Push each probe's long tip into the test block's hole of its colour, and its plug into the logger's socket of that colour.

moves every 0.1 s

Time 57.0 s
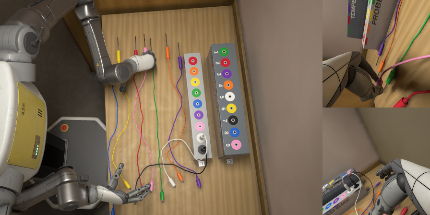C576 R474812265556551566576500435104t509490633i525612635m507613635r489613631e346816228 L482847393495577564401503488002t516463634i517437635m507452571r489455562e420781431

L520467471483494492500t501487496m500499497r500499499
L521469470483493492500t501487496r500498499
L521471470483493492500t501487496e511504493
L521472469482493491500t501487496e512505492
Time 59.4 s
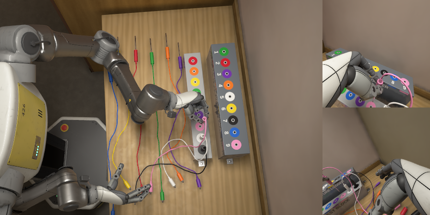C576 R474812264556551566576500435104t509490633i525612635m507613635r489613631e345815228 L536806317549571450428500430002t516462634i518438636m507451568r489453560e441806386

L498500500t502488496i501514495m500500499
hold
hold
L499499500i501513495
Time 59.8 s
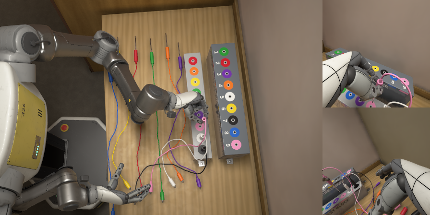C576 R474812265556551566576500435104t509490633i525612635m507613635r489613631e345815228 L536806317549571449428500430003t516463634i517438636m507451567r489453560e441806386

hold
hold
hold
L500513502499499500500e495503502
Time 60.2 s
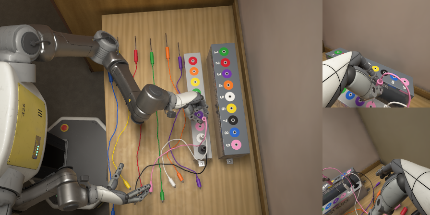C576 R474812265556551566576500435104t509490633i525612635m507613635r489613631e345815228 L536806317549571450428500430003t516463634i517437636m507451567r489453560e441806386

L501526503498499500500e489506503
L500525502498499500500t503486496i503515495m500500501e489506502
L499513501t503487496i502513495
L498506500
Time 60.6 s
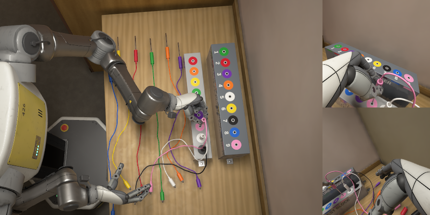C576 R474812265556551566576500435104t509490633i525612635m507613635r489613631e346816228 L537815318549570449429498429003t516463634i518437636m507452568r489453560e437808387

L499505499
L499504499t503485496i502515495
Lt503483495i503517494
Lt503480493i503520492
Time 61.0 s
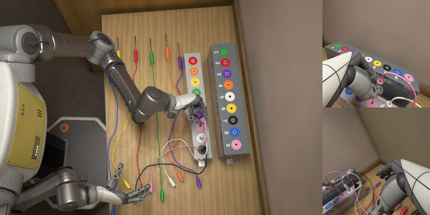C576 R474812264556551566576500435104t509490633i525612635m507613635r489613631e346816228 L536815318550570449429498429003t516463634i517438635m507451568r489453560e437809387

Lt504477492i504523491
L499503500t504473489i505526488
L499498500t504472488i505527487
L499493500t504473489i503528487
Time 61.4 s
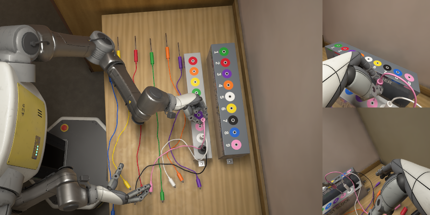C576 R474812265556551566576500435104t509490633i525612635m507613635r489613631e346816228 L536815318549570449429498429002t516463634i518438635m507451568r489453560e437809387

L499492499t504473489
L499495499500500501500t504480493i503521492
L499498499500500502500t503488496i501513495m500500499
L500499499500500503500t503488496
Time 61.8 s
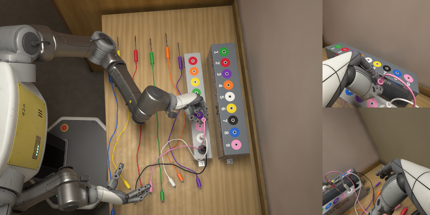C576 R474812265556551566576500435104t509490633i525612635m507613635r489613631e346816228 L536813318548571449429497429002t516463634i521438636m507451568r489453560e438808386

L500502499500500503500t503488496
L500505500t504487496
L499506500
L499505500
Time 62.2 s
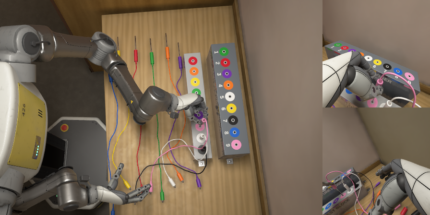C576 R474812265556551566576500435104t509490633i525612635m507613635r489613631e346816228 L537815318546572449429495429003t516463634i517437636m507451567r489453560e438808385

L499503500
hold
hold
hold
L499504500t504482494i502518493m500500501
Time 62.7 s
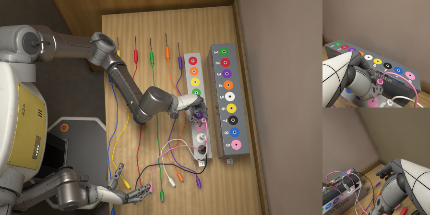C576 R474812265556551566576500435104t509490633i525612635m507613635r489613631e346816228 L537816318546572449429495429003t516463634i517438636m507451567r489453560e438809385

L499510500t504481494i503519493e497500502
L498513500
L498513500t504480493
L499513500
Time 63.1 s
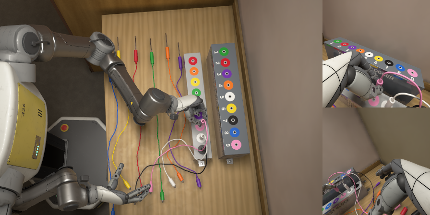C576 R474812265556551566576500435104t509490633i525612635m507613635r489613631e345815228 L537821318546572449429495429002t516463634i517438636m507452568r489453560e436809386

L499512500
L499514500t504479492i503521491
L499515500t505475490i504525488
L499516500t506471488i506529486
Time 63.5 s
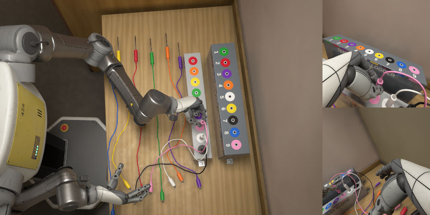C576 R474812264556551566576500435104t509490633i525612635m507613635r489613631e346815228 L537825318547572448429496429002t516463634i517438635m507451568r489453560e434810385

L499519500t506467485i506532484e496502501
L500518500t507463483i507535481
L500517500t507460480i508538478
L500518500t507460480
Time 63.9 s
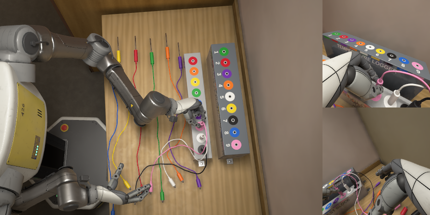C576 R474812265556551566576500435104t509490633i525612635m507613635r489613631e346815228 L537831318547572448429495429002t516463634i517438635m507451568r489453560e433811385

L500517499t507460479
L500513499t507460479
L501509499t505461480
Lt505461480
